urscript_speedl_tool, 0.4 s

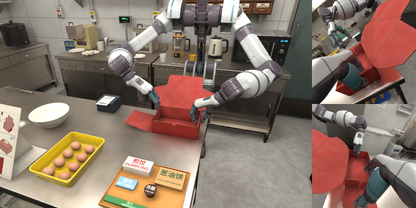R -50 521 959, 17 96 23, 76 2 -65, 102, tips 21 -3 153, 30 119 155, 6 120 155. L 225 605 897, -8 100 3, 95 9 -30, 3, tips 21 -46 153, 28 -69 155, 6 -70 154. Base. Camera 1464, -1 49 87, 100 2 0

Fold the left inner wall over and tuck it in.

speedl(in_tool([-0.061, -0.039, -0.028, -0.29, 0.22, 0.39]), a=5) # right
rq_move(24) # right
set_thumb([0.000, 0.000, 0.000]) # right
set_index([0.000, 0.000, 0.000]) # right
set_middle([0.000, 0.000, 0.000]) # right
speedl(in_tool([0.000, 0.000, 0.000, 0.00, 0.00, 0.00]), a=5) # left
rq_move(255) # left
set_thumb([0.000, 0.000, 0.000]) # left
set_index([0.000, 0.000, 0.000]) # left
set_middle([0.000, 0.000, 0.000]) # left
set_base([0.000, 0.000, 0.000])
